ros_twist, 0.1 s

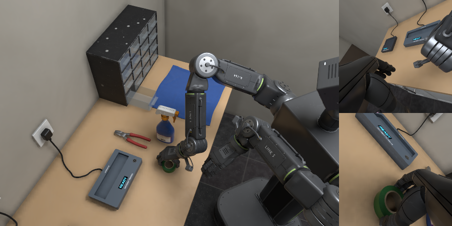R 514 -223 918, 0 0 -100, 82 -57 0, 56, tips 13 6 105, 18 74 105, 3 73 105, -10 68 102, -23 69 92. L 406 -65 1126, 0 0 -100, -100 0 0, 81, tips 13 10 103, 18 -89 104, 3 -89 105, -11 -90 102, -24 -88 86. Camera 727 265 1977, -24 -56 -79, -92 39 1

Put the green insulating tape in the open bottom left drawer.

right_twist: {linear: {x: 0.006, y: -0.003, z: 0.132}, angular: {x: 0.00, y: 0.00, z: 0.00}}
right_gripper: {position: 0.041}
right_thumb: {thumb_x: 0.000, thumb_y: 0.000, thumb_z: 0.000}
right_index: {index_x: 0.001, index_y: -0.012, index_z: 0.000}
right_middle: {middle_x: 0.000, middle_y: -0.010, middle_z: -0.004}
right_ring: {ring_x: -0.010, ring_y: -0.015, ring_z: 0.000}
right_little: {little_x: 0.000, little_y: -0.013, little_z: 0.000}
left_twist: {linear: {x: 0.000, y: 0.000, z: 0.000}, angular: {x: 0.00, y: 0.00, z: 0.00}}
left_gripper: {position: 0.081}
left_thumb: {thumb_x: 0.000, thumb_y: 0.000, thumb_z: 0.000}
left_index: {index_x: 0.000, index_y: 0.000, index_z: 0.000}
left_middle: {middle_x: 0.000, middle_y: 0.000, middle_z: 0.000}
left_ring: {ring_x: 0.000, ring_y: 0.000, ring_z: 0.000}
left_little: {little_x: 0.000, little_y: 0.000, little_z: 0.000}
